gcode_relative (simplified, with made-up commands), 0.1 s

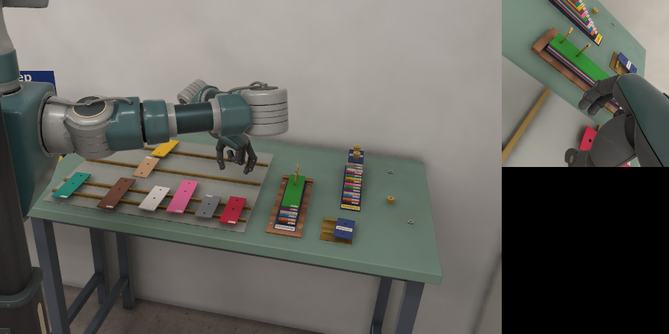R 397 -432 82, -3 -1 -100, -16 -99 1, 52, tips 15 13 124, 24 80 125, 6 80 126, -9 40 66, -21 39 60. Base. Camera -862 -474 768, 88 0 -48, 2 -100 4

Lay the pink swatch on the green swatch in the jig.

G91 G1 X-2.3 Y22.9 Z-5.4 A-0.1 B-0.5 C0.4 S52.2
